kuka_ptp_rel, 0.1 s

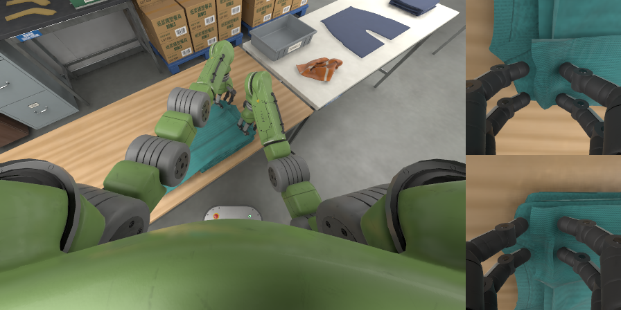R joints -14 -5 71 42 129 139 14, 517 -77 882, -2 3 -100, -61 79 4, 28, tips 18 -22 147, 18 22 147, -18 22 147, -18 -22 147. L joints -14 60 12 18 34 -110 -3, 678 50 881, -2 3 -100, -60 80 4, 29, tips 19 23 146, 18 -22 146, -18 -22 146, -18 22 146. Torso joints 693. Base. Head 0 66. Camera 94 0 1517, 40 0 -91, 0 -100 0

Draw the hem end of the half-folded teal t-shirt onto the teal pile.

R: PTP_REL {A1 0.34, A2 0.43, A3 -0.02, A4 -0.42, A5 -0.39, A6 -0.07, A7 -0.42}
R: GRIP(31.2)
L: PTP_REL {A1 -0.18, A2 1.92, A3 -2.22, A4 -0.29, A5 -0.47, A6 1.44, A7 -0.53}
L: GRIP(30.9)
